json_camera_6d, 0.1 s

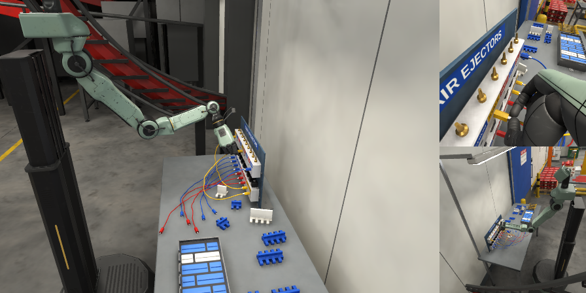R 86 31 1553, 40 71 58, 13 59 -80, 0, tips 20 46 129, 25 65 131, 8 54 76, -14 52 68. Base. Camera 885, 1 -90 -43
{"arm": {"position": [0.086, 0.031, 1.553], "rotation": [0.907, -0.395, -0.145, 0.128, 0.587, -0.799], "gripper": 0.000, "thumb": [0.020, 0.046, 0.129], "index": [0.025, 0.065, 0.131], "middle": [0.008, 0.054, 0.076], "ring": [-0.014, 0.052, 0.068]}, "base": [0.000, 0.000, 0.000]}

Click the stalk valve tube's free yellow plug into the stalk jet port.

{"arm": {"position": [0.087, 0.031, 1.554], "rotation": [0.905, -0.401, -0.140, 0.137, 0.587, -0.798], "gripper": 0.000, "thumb": [0.022, 0.038, 0.128], "index": [0.024, 0.074, 0.129], "middle": [0.008, 0.055, 0.084], "ring": [-0.014, 0.051, 0.074]}, "base": [0.000, 0.000, 0.001]}
